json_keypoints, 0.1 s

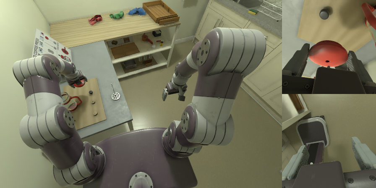R 310 -274 205, 0 0 -100, 0 -100 0, 94. L 583 300 156, 33 16 -93, -42 91 0, 81. Base. Camera 10 -15 800, 51 -11 -85, -22 -98 0
{"right": {"points": [310.1, -273.6, 325.0, 309.6, -216.6, 205.0, 309.6, -330.6, 205.0]}, "left": {"points": [543.0, 281.3, 267.4, 561.4, 345.6, 155.8, 604.0, 254.5, 155.7]}, "base": [0.0, 0.0, 0.000]}

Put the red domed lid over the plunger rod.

{"right": {"points": [309.5, -273.5, 325.1, 309.4, -216.4, 205.2, 309.4, -330.4, 205.1]}, "left": {"points": [509.0, 231.4, 292.8, 534.5, 288.1, 180.5, 564.1, 202.4, 180.6]}, "base": [0.0, 0.1, 0.000]}
